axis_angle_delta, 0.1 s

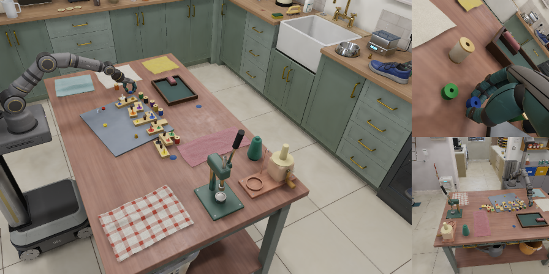R 671 35 12, 0 0 -100, 100 -3 0, 14, tips 12 27 104, 20 54 105, 6 53 105. Base. Camera 243 -1625 1084, 39 65 -65, 88 -48 4

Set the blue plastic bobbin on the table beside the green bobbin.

position: 0.1 0.0 0.1; gripper: 0.0; thumb: 0.0 0.2 0.0; index: 0.0 -0.1 -0.1; middle: 0.0 -0.2 0.0
base: 0.0 0.0 0.0
